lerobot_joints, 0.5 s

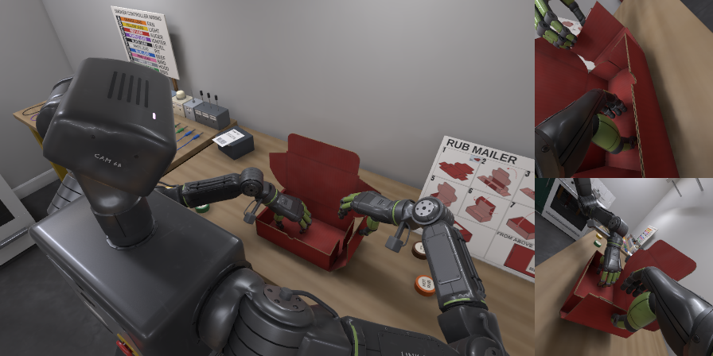R joints 49 52 -50 94 115 -59 -63, 483 -152 144, 12 37 -92, 11 92 38, 49, tips 15 14 125, 21 78 125, 4 79 125, -12 79 122, -27 81 110. L joints 38 27 -53 101 46 -63 -20, 473 34 19, 20 7 -98, -35 94 -1, 50, tips 15 -14 125, 21 -79 125, 4 -80 125, -12 -80 121, -27 -82 109. Torso joints 426. Base. Camera -102 -349 797, 60 49 -64, 59 -80 -6
{"right_j1.pos": 49.5, "right_j2.pos": 51.8, "right_j3.pos": -50.2, "right_j4.pos": 93.5, "right_j5.pos": 114.5, "right_j6.pos": -59.0, "right_j7.pos": -63.4, "right_grip.pos": 51, "right_thumb_x.pos": 14.9, "right_thumb_y.pos": 14.4, "right_thumb_z.pos": 124.6, "right_index_x.pos": 20.9, "right_index_y.pos": 78.3, "right_index_z.pos": 125.0, "right_middle_x.pos": 4.1, "right_middle_y.pos": 78.6, "right_middle_z.pos": 125.2, "right_ring_x.pos": -12.4, "right_ring_y.pos": 79.0, "right_ring_z.pos": 121.9, "right_little_x.pos": -27.4, "right_little_y.pos": 81.3, "right_little_z.pos": 109.6, "left_j1.pos": 37.8, "left_j2.pos": 26.9, "left_j3.pos": -53.1, "left_j4.pos": 100.8, "left_j5.pos": 46.4, "left_j6.pos": -63.2, "left_j7.pos": -19.9, "left_grip.pos": 52, "left_thumb_x.pos": 14.7, "left_thumb_y.pos": -14.1, "left_thumb_z.pos": 124.6, "left_index_x.pos": 20.7, "left_index_y.pos": -79.2, "left_index_z.pos": 125.4, "left_middle_x.pos": 4.1, "left_middle_y.pos": -79.7, "left_middle_z.pos": 125.5, "left_ring_x.pos": -12.1, "left_ring_y.pos": -79.8, "left_ring_z.pos": 121.3, "left_little_x.pos": -27.1, "left_little_y.pos": -81.7, "left_little_z.pos": 109.1, "t1.pos": 426.2, "forward.pos": 0.0, "left.pos": 0.0, "turn_left.pos": 0.0}

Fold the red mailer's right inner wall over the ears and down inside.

{"right_j1.pos": 60.1, "right_j2.pos": 45.0, "right_j3.pos": -60.6, "right_j4.pos": 97.3, "right_j5.pos": 100.0, "right_j6.pos": -58.4, "right_j7.pos": -44.9, "right_grip.pos": 48, "right_thumb_x.pos": 14.9, "right_thumb_y.pos": 17.7, "right_thumb_z.pos": 123.6, "right_index_x.pos": 20.9, "right_index_y.pos": 78.3, "right_index_z.pos": 125.0, "right_middle_x.pos": 4.1, "right_middle_y.pos": 78.7, "right_middle_z.pos": 125.2, "right_ring_x.pos": -12.4, "right_ring_y.pos": 78.8, "right_ring_z.pos": 121.9, "right_little_x.pos": -27.3, "right_little_y.pos": 81.7, "right_little_z.pos": 109.5, "left_j1.pos": 37.8, "left_j2.pos": 26.4, "left_j3.pos": -54.0, "left_j4.pos": 99.5, "left_j5.pos": 45.6, "left_j6.pos": -63.9, "left_j7.pos": -19.9, "left_grip.pos": 56, "left_thumb_x.pos": 14.9, "left_thumb_y.pos": -14.1, "left_thumb_z.pos": 124.6, "left_index_x.pos": 22.2, "left_index_y.pos": -86.3, "left_index_z.pos": 126.2, "left_middle_x.pos": 3.4, "left_middle_y.pos": -79.8, "left_middle_z.pos": 125.5, "left_ring_x.pos": -12.2, "left_ring_y.pos": -79.7, "left_ring_z.pos": 121.3, "left_little_x.pos": -27.1, "left_little_y.pos": -81.7, "left_little_z.pos": 109.1, "t1.pos": 425.6, "forward.pos": 0.0, "left.pos": 0.2, "turn_left.pos": 0.0}
